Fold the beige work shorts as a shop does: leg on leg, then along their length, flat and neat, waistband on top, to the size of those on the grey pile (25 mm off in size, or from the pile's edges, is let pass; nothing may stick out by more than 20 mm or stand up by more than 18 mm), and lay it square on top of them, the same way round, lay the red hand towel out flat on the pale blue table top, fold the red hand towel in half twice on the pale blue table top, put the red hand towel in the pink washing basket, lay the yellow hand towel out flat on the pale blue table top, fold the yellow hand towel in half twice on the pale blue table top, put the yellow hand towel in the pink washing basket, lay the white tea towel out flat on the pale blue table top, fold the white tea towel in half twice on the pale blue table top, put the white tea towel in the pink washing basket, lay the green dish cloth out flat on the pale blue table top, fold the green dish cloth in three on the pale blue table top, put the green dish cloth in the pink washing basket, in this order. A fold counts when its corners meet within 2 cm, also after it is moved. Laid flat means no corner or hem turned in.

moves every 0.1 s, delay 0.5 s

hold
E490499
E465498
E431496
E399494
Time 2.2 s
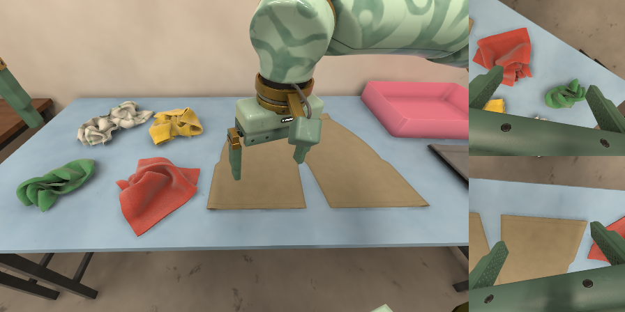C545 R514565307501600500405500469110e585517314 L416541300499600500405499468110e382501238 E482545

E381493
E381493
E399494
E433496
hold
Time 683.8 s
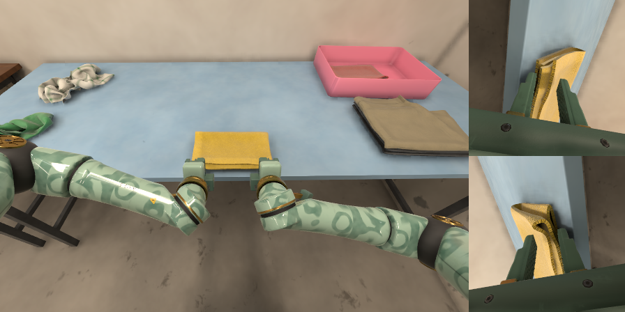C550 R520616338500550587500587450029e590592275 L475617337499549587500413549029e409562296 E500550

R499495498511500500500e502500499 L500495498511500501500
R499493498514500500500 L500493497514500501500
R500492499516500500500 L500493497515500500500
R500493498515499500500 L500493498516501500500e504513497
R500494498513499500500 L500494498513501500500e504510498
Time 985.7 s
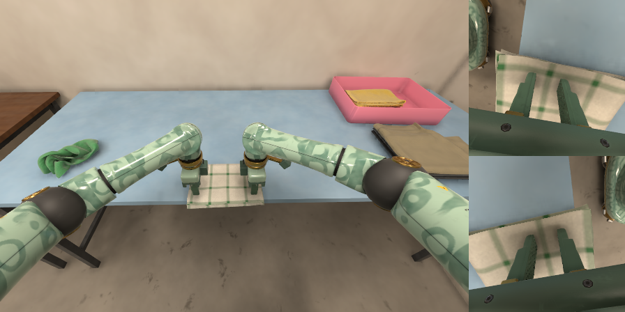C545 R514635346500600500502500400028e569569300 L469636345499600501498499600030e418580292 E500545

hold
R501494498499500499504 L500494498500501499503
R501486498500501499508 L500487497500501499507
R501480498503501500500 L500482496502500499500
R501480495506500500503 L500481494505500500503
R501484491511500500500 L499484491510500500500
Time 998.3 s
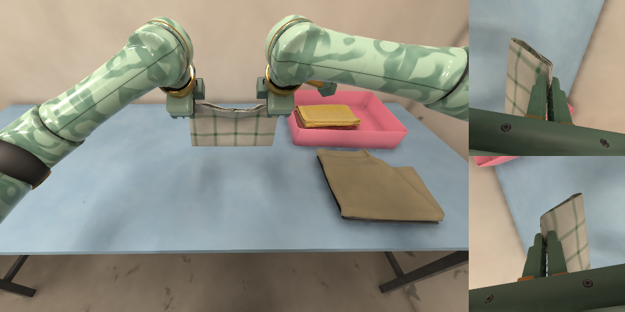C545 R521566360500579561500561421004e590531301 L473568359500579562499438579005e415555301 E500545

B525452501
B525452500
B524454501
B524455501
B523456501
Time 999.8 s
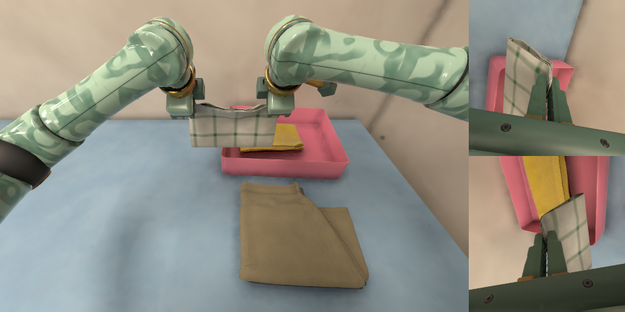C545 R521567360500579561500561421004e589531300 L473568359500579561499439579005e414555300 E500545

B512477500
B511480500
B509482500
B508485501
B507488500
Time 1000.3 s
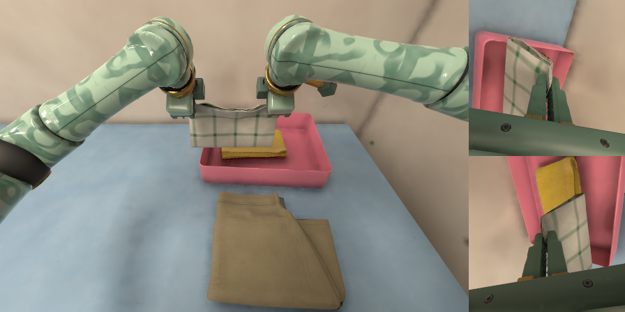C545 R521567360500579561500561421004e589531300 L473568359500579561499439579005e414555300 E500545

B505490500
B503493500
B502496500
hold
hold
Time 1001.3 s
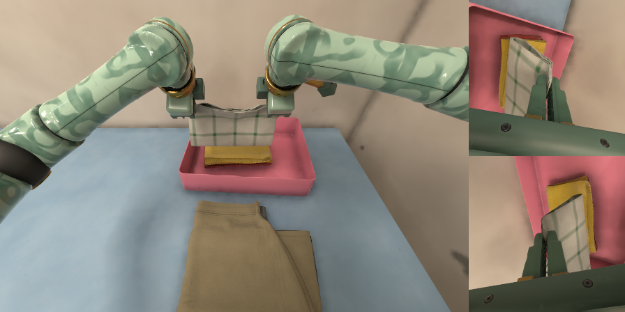C545 R521567360500579561500561421004e588531300 L473568359500579562499438579005e412555299 E500545

R503500506501500500500 L502500506501500500500
R506501513503500500500 L505501513503500500500
R508503522505500500500 L509503522505500500500
R510505527506500500500 L510504528506500500500
R510506530506499500500 L509505530506500500500
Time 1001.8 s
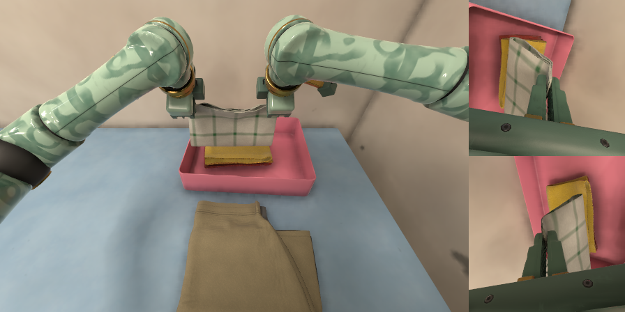C545 R521567360500579561500561421004e588531300 L473568359500579562499438579005e412555299 E500545

R509506530507499500500 L508505530507500500500
R506507530507500500500 L506506530508500500500
R504507530507500500500 L504507530508500500500
R502508531508500500500 L502507531508500500500
R501508531509499500500 L501507532508500500500
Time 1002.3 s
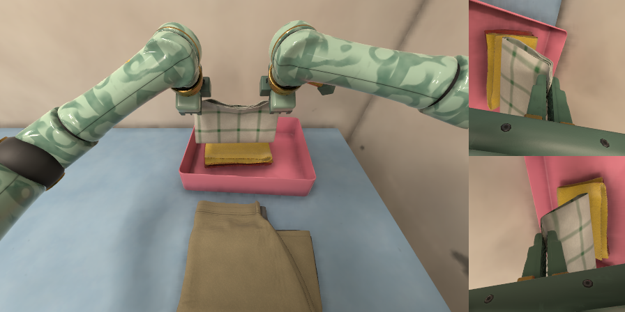C545 R525568370500575567500567425004e588536300 L477570370500575567499433575005e419558301 E500545

R500509533509499500500 L500508533509500500500
R500509533509500500500 L499509534509500500500
R499511531510500500500 L499511532509500500500
R499513527510500500500 L500513528509500500500
R500516521508500500500 L500516521508500500500
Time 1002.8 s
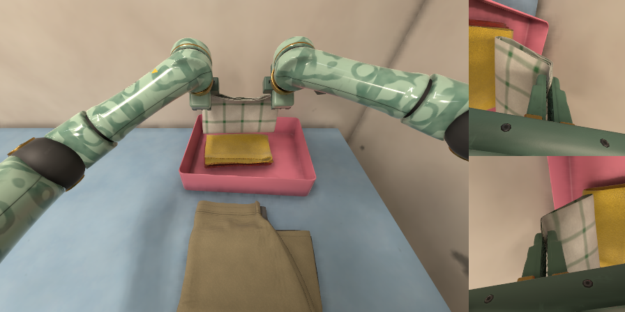C545 R527572387500566575500575434004e584542302 L479574386499565576499424565005e426559302 E500545

R500518515505500500500 L499519514506500500500
R499518508503499500500 L500519508
R500515503 L500516504502500500500
R500509501 L500509501
hold
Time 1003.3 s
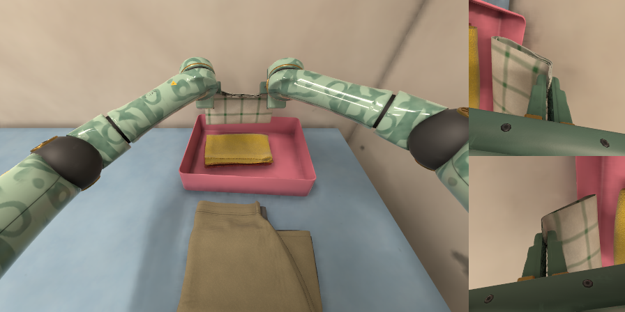C545 R527579404500553585500585447004e575549303 L479580403499554584500416554005e433560302 E500545

hold
hold
hold
R500502495 L500502496499500500500
R500505491499501500500 L500506492498500500500
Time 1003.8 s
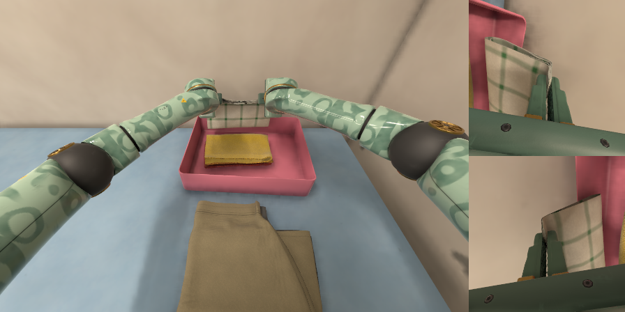C545 R527586407499550587501587450004e573553303 L479588407499550587500413550005e434563302 E500545

R500509487497501500500e507500499 L500510488497500500500
R500511484496500501500 L500512485497500500500
R500513482496500500500 L500514483496500500500e489507496
R500513482495500500500 L500514482496500500500
R500514483495500500500 L499515482495500500500
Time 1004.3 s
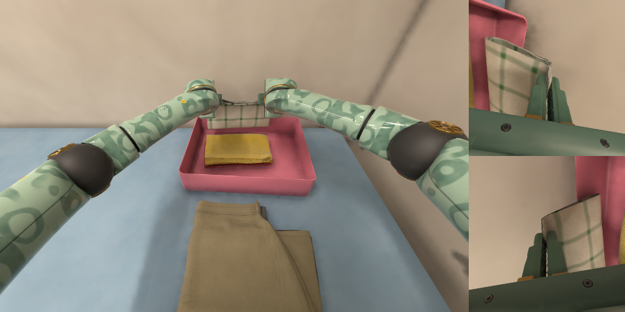C545 R527587406499550586501586450004e574553303 L479589406499551586500414551005e434564302 E500545

R499515483494500500500 L500516483494500500500
R499515483494500500500 L500516484494500500500
R500515483494500500500 L500515483494500500500
R500515483494500500500 L500515482493500500500
R499515483493500500500 L500515483493500500500
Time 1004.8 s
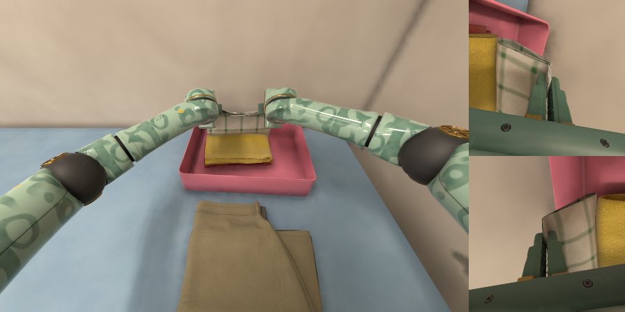C545 R527594398500557582500582443004e579555302 L479596397499557582500418557005e429568300 E500545

R500516483493500500500 L500515483493500500500
R500516482493500500500 L500516483493500500500
R500516482493500500500 L500515483493500500500
R500515482492500500500 L500515482492500500500
R500515482491500500500 L500515482492500500500
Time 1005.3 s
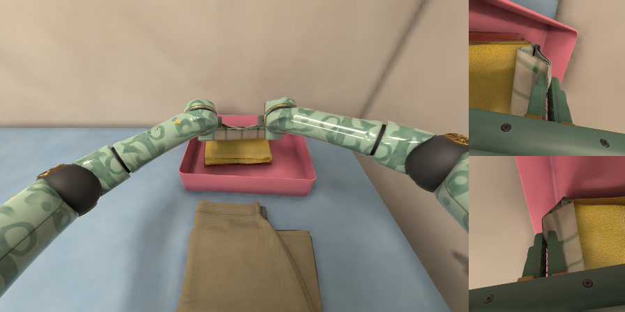C545 R527602389499565576500576435004e582557300 L479605389499566575500425566005e426572297 E500545

R500515482491500500500 L500516482491500500500
R499515482491500500500 L500516482490500500500
R499515483491500500500 L500515482490500500500
R500511486491500500500e498498501 L500512486492500499500
R500507490493500500500e498496502 L500509490494500499500
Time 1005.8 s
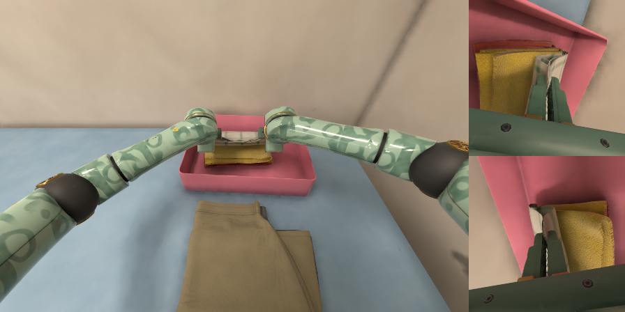C545 R527611380499575566500566425004e584560299 L479613379500575566500434575005e424576295 E500545

R500503494 L500505494496500500500
hold
R500500499499500500500
L500500499499500500500
hold
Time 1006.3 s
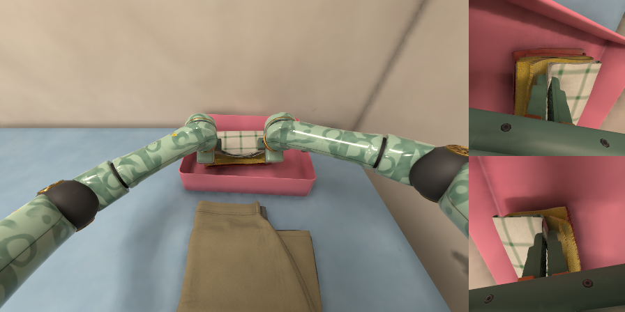C545 R527618372499584555500555416004e584561299 L479621372500584555500445584005e424578294 E500545

hold
hold
hold
hold
R501498500497500499500 L500498499497500500500
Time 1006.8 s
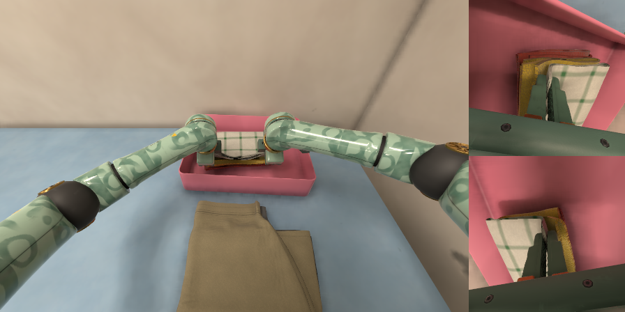C545 R527619371499586551500551414004e584560299 L479622370500586552500448586005e424578294 E500545

R501497500494500499510 L501496498494500500510
R501496499494500499508 L501496498493500500508
R500497498495500500513 L500496498494500500511
R500497498495500500500 L500496498495500500500
R500498498494500500513 L500498498494500500515
R500499497492501500500 L500499497493500500500
R500499495491500500512 L500498496492500499512
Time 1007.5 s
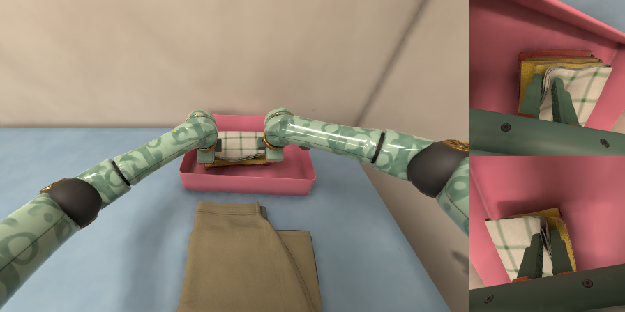C545 R527618371500589546501546411012e582559300 L479621370500589546500454589015e426577295 E500545

R500498494491500500500 L500498495491500500500
R500498493491500500513 L500498493491500500513
R500497493492500500500 L501497492491500500500
R500497493493500500507 L500496492492500500507
R500497493494500500500 L500497493494500500500
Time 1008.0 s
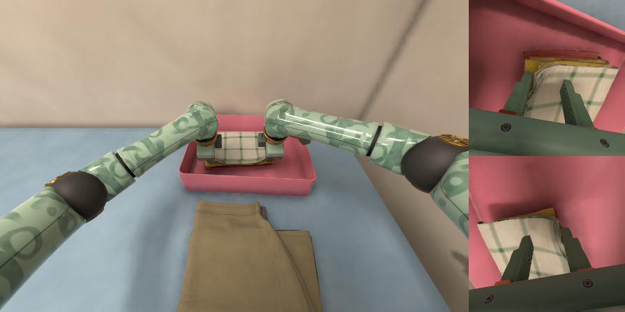C545 R527618370500594535501535406050e579557301 L479620369500594535499465594051e429574297 E500545

R500497494495500499500 L500498494496500500500
hold
hold
hold
hold
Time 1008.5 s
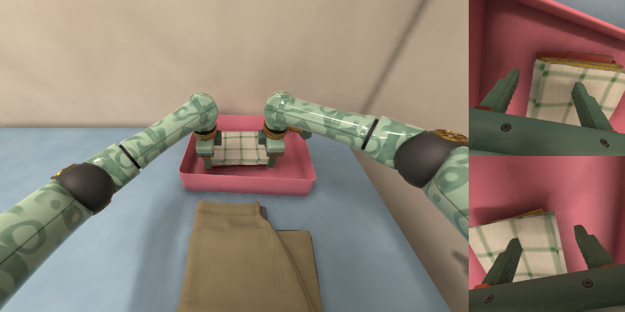C545 R527617366500598521501521402070e576556302 L479619365500598521500479598071e432571299 E500545

hold
R500491498 L500491498
R500482496500500501500 L500481496
R500473493 L500471494500499499500
R501468490500501501500 L500467491e489485504
R502467488 L497467488
R504470486 L493468486
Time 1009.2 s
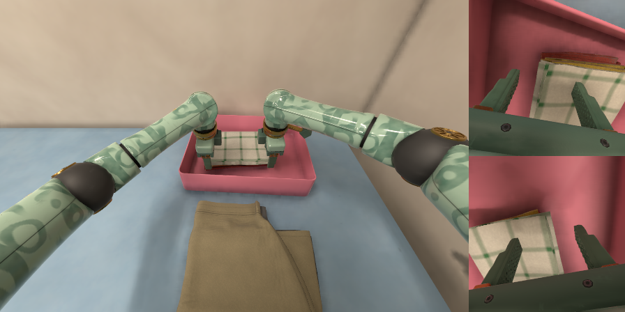C545 R527616366501598519501519402070e575555302 L479619365500598519500481598071e433571299 E500545

R506472484 L489470484
R509473483499500500503 L486471483499500500503
R511474481 L482473481
R513475479 L477475479
R516477477 L473476476
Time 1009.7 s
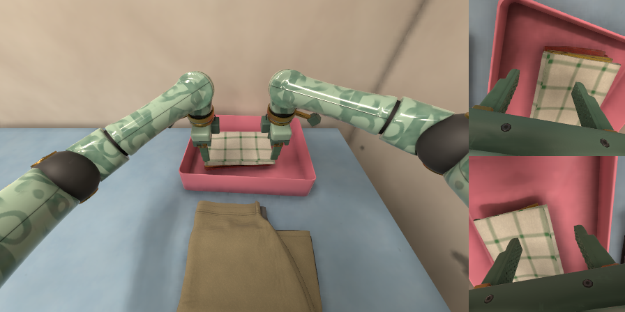C545 R528600360499598519500519402070e582546302 L478602360500598519499481598071e426564301 E500545

R518479475 L470478474
R520482473 L467480472498501500500
R521484473 L465484472
R518488476 L469488476
R513493482498500500500 L476492481e477495486
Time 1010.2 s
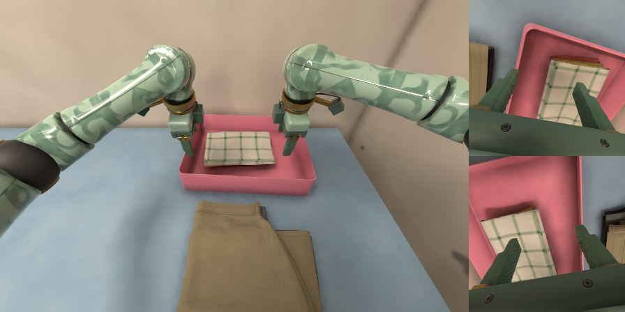C545 R534587350499598519500519402073e593538298 L467588349500598519499481598074e411557298 E500545

R508497490 L487496489
hold
hold
hold
hold
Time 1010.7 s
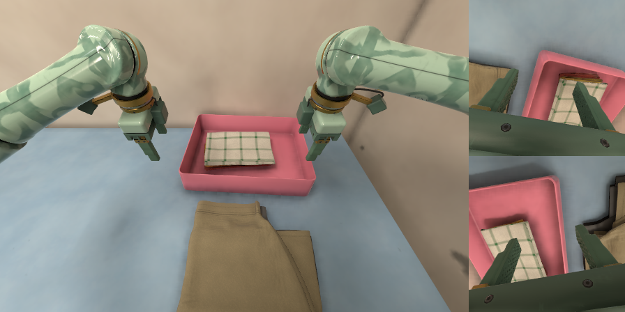C545 R543579337499598518500518402073e605533290 L451581337500598518500482598074e393551290 E500545

B500501500
B500504500
B500507501
B499510501
B499513501
B499516501
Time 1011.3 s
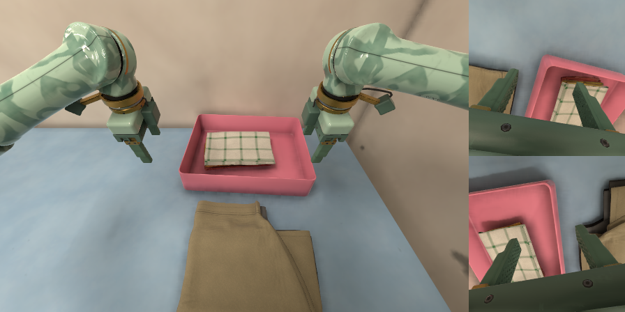C545 R544579336499599517500517401073e606533290 L450580336500599517500483599074e392550290 E500545

B499518501
B499521501
B498523502
B498526502
B498529502
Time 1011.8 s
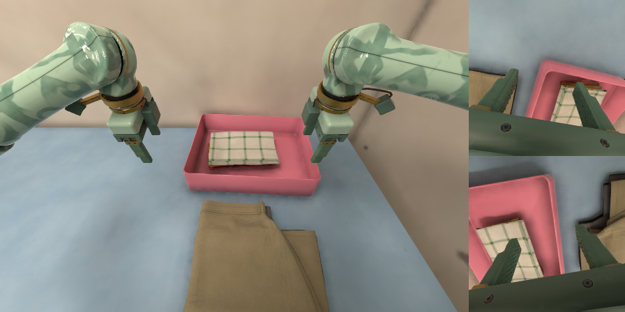C545 R544579336499599517500517401073e605533290 L450580336500599517500483599074e391550290 E500545

B498532502
B498534503
B498537503
B498539503
B497541502
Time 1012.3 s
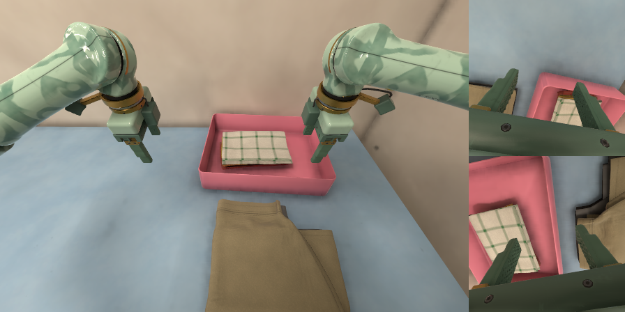C545 R544579336499599517500517401073e604533290 L450580336500599517500483599074e390550289 E500545

B497544503
B497546503
B497548504
B497550504
B496551504
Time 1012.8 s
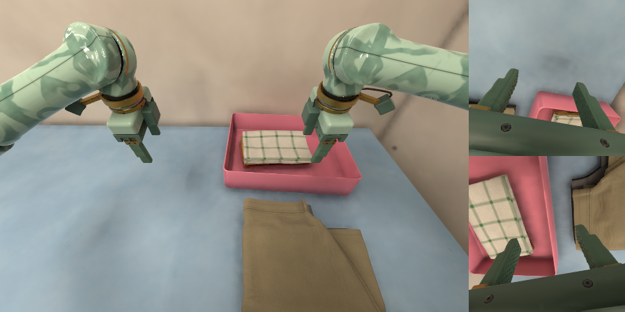C545 R544579336499599517500517401073e603533289 L450580336500599517500483599074e390550289 E500545

B496553503
B496555503
B497557504
B496558505
B496560505
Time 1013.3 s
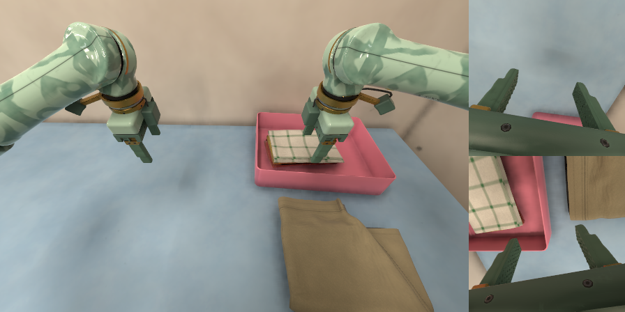C545 R544579336499599517500517401073e606533290 L450580336500599517500483599074e392550289 E500545

B496561504
B496562504
B496563504
B496564505
B496565505
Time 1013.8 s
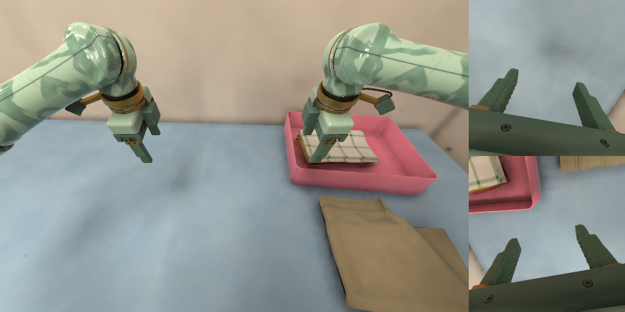C545 R544579336499599517500517401073e602533289 L450581336500599517500483599074e389550289 E500545

B495565505
B495566504
B495567504
B496566505
B496566505
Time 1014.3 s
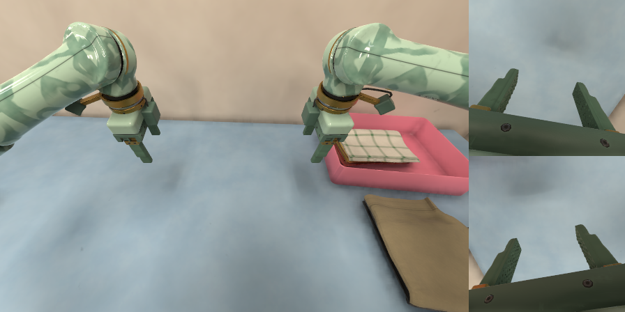C545 R544579336499599517500517401073e602533290 L450580336500599517500483599074e388550289 E500545

B496567505
B495567505
B495567505
B496566504
B496565504
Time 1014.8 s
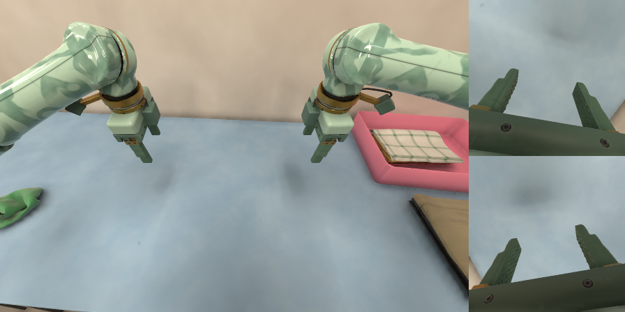C545 R544579336499599517500517401073e602533290 L450580336500599517500483599074e388550289 E500545

B496565505
B496565505
B496564505
B495563504
B495561504
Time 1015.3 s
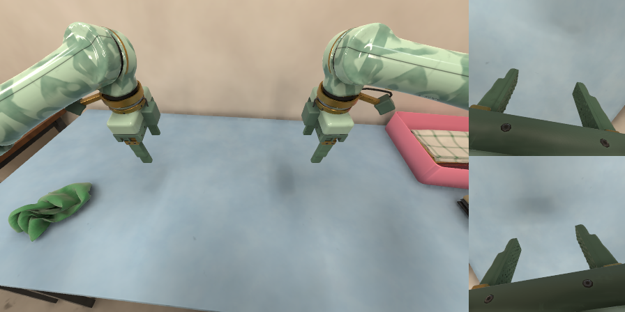C545 R544579336499598517500517401073e602533290 L450580336500599517500483599074e389550289 E500545

B496560504
B496559504
B496558504
B496556504
B497555504
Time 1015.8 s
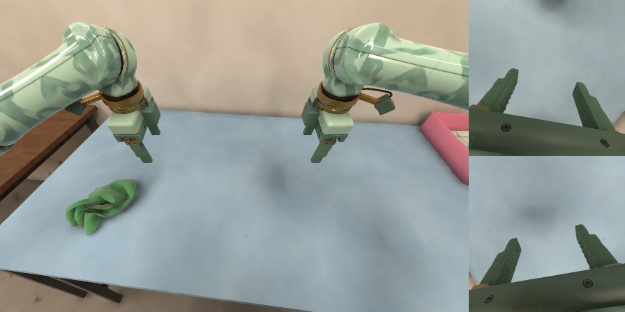C545 R544579336499599517500517401073e603533289 L450581336500599517500483599074e389550289 E500545

B497553504
B497551504
B497549504
B497547503
B497545503
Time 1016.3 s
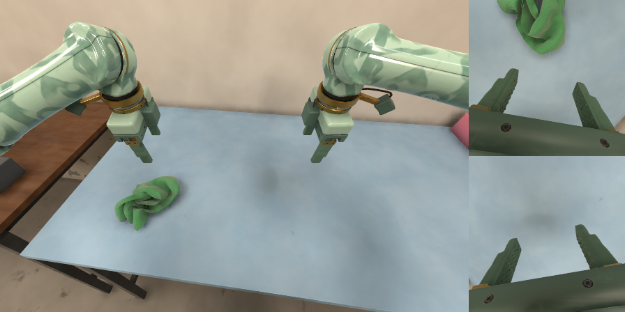C545 R544579336499599517500517401073e603533290 L450580336500599517500483599074e389550289 E500545

B497543503
B497541503
B497539503
B498536503
B498533502
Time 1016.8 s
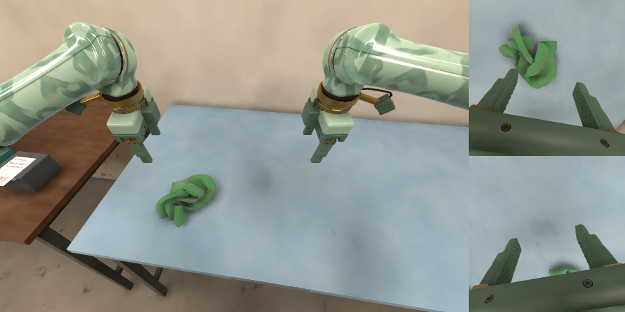C545 R544579336499599517500517401073e603533290 L450580336500599517500483599074e390550289 E500545

B498531502
B498528502
B498525502
B498523502
B499520501
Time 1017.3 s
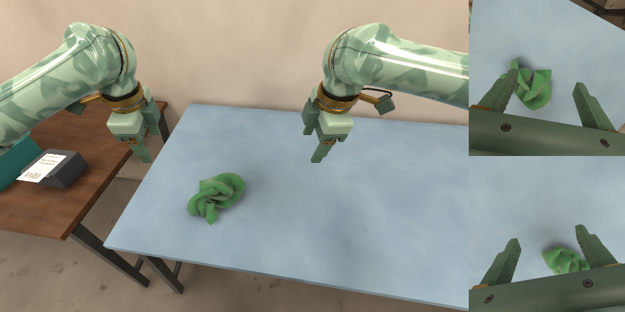C545 R544579336499598517500517401073e604533290 L450580336500599517500483599074e391550289 E500545

B499517501
B499515501
B499512501
B500509501
B500505500
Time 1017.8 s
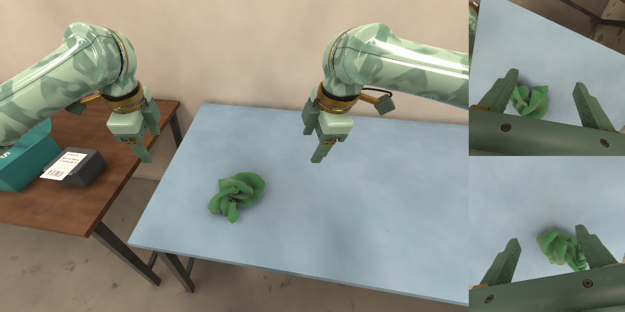C545 R544579336499599517500517401073e605533290 L450580336500599517500483599074e391550290 E500545

B500503500
hold
hold
hold
hold
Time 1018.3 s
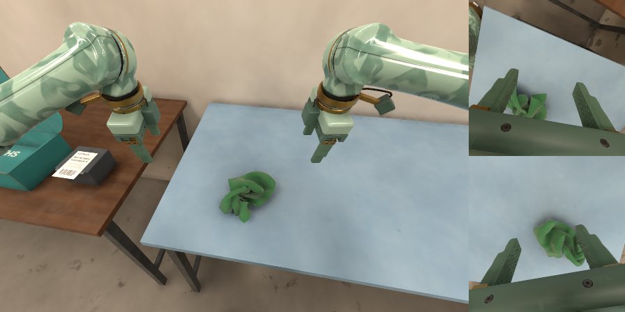C545 R544579336499598517500517401073e606533290 L450580336500599517500483599074e392550290 E500545

L507502503499500500500
L514506506499501499497
L522510511498501498500
L527514513497501498497
L530516514497501498500
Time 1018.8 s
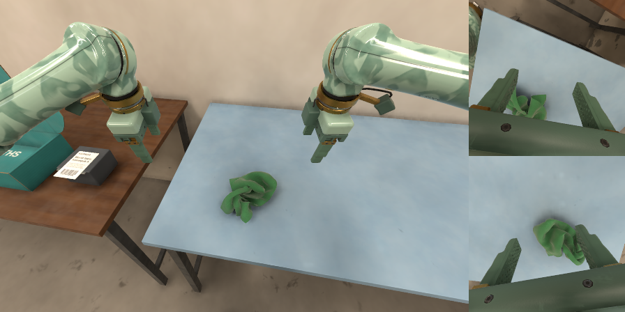C545 R544579336499599517500517401073e606533290 L450580336500599517500483599074e392550290 E500545

L530518514497501498496
L529518513497501497500
L528519512497501497497e530517508
L527520512497502497500
L526521512497501498496
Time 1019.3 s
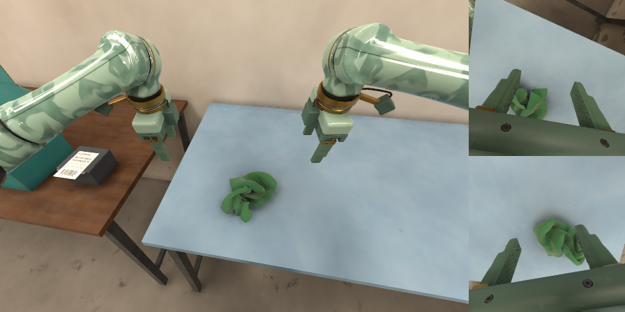C545 R544579336499599517500517401073e606533290 L460585341503599513501487599067e400553294 E500545

L525522511498500498500
L524524510498498499496
L523525510498498499500
L523526510497498499496
L523527509497497498500
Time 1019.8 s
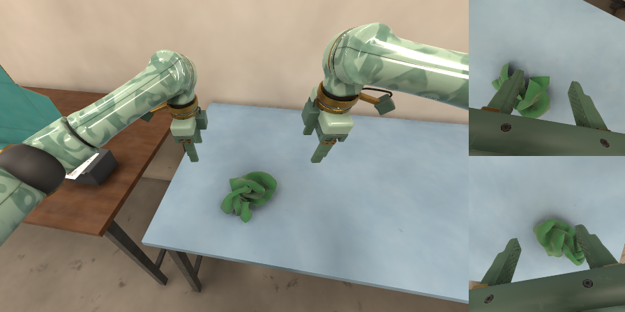C545 R544579336499599517500517401073e606533290 L476597348507600505503494600056e419561300 E500545

L521527508498497499500
L517523506499498499500
L512517504499498499500
L506509502
L501503501500500500497
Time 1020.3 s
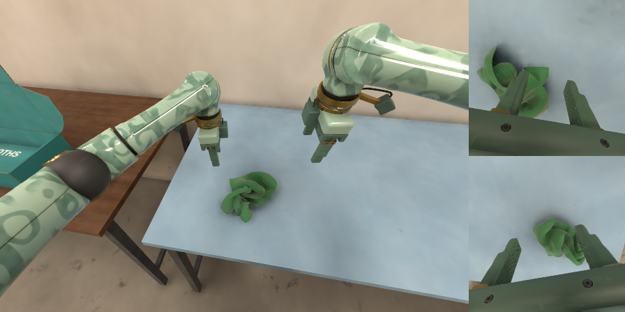C545 R544579336499599517500517401073e606533290 L489610354509600500499500600048e435566301 E500545

hold
hold
hold
L500499499
hold
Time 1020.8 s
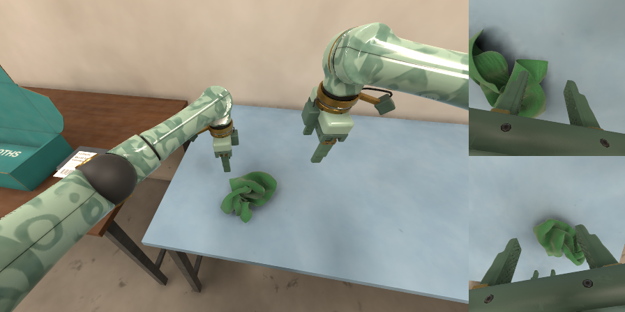C545 R544579336499599517500517401073e606533290 L494618356510599498496502600048e443567300 E500545

hold
L496499496500502497500
L492498492499504494500
L487498488499506491500
L484498484498507488497
L484498482498508487500
L486497482498509487500
L489498482498509487500
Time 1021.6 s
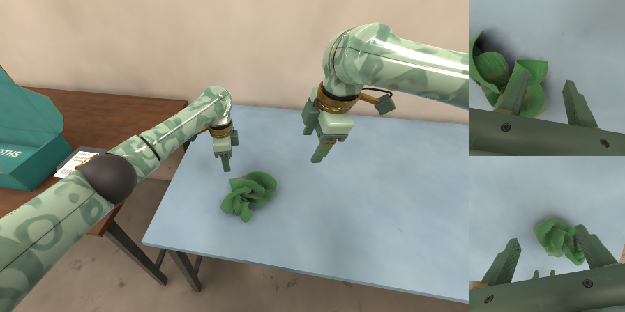C545 R544579336499599517500517401073e606533290 L493618355513599498499503600045e439569300 E500545

L492498481497509487497
L495499481497509487500
L498500481497508487500
L500504481497508487500
L500507481498509487497
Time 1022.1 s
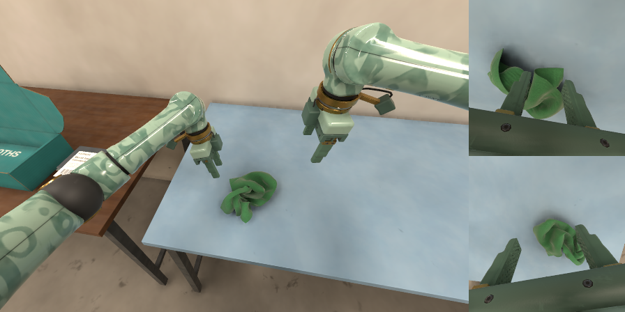C545 R544579336499599517500517401073e606533290 L486617347533594492514504599042e422577294 E500545

L500509481498509487500
L499510482498508488500
L499510485498507490500
L499507489499505493500
L500503494499502496500
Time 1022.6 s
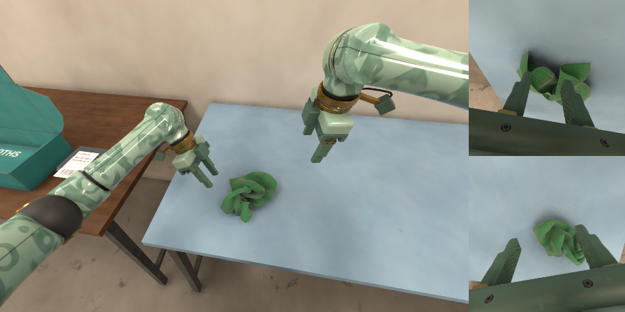C545 R544579336499599517500517401073e606533290 L484618337552583481530503595036e415585287 E500545

hold
hold
hold
L502503498
L505506497500501500500
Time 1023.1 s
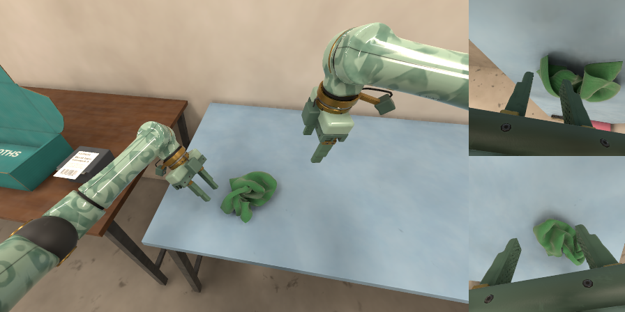C545 R544579336499599517500517401073e606533290 L484622329563572472542499591036e413590282 E500545

L508509496
L510511496
L510513495
L511512495500500500497
L511512495500500501497
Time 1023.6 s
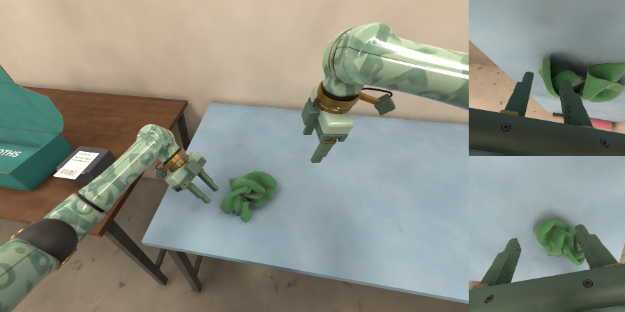C545 R544579336499599517500517401073e606533290 L485624329563572471542500591036e414591282 E500545

L510512495
L508510495
L505507497
L503503498
hold
